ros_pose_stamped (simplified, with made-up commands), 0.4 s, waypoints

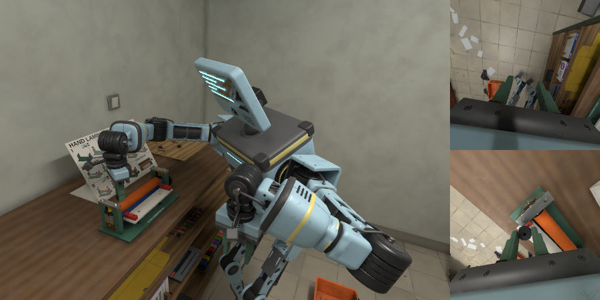R 584 -114 178, 0 1 -100, 12 -99 -1, 27. L 380 338 221, 0 0 -100, 51 -86 0, 48. Base. Camera 672 726 719, -48 -78 -41, -86 50 5
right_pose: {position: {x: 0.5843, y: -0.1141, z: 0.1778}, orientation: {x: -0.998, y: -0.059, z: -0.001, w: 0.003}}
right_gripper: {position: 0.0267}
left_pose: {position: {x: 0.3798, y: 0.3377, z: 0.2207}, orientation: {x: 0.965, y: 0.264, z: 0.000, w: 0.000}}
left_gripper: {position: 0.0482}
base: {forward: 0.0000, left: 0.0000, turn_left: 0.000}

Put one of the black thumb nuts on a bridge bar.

right_pose: {position: {x: 0.5963, y: -0.1130, z: 0.1753}, orientation: {x: -0.998, y: -0.059, z: -0.001, w: -0.001}}
right_gripper: {position: 0.0002}
left_pose: {position: {x: 0.3797, y: 0.3378, z: 0.2206}, orientation: {x: 0.965, y: 0.264, z: 0.000, w: 0.000}}
